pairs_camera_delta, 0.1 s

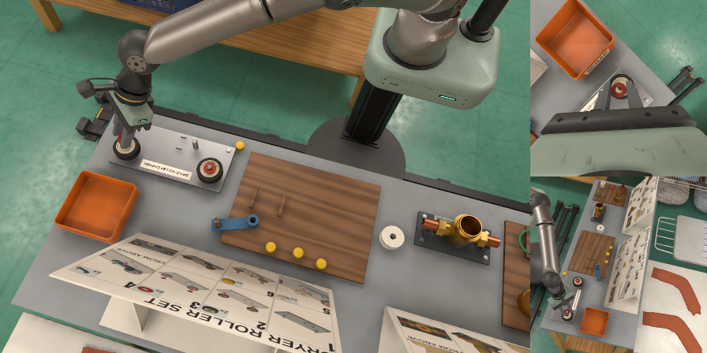R -309 -86 875, -39 60 70, -55 -76 34, 27. Camera 843, 3 -43 -90

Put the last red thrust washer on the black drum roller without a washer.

position x=-5 y=-1 z=+5 rotation rx=+0.1 ry=-0.2 rz=+0.3 grip=-13
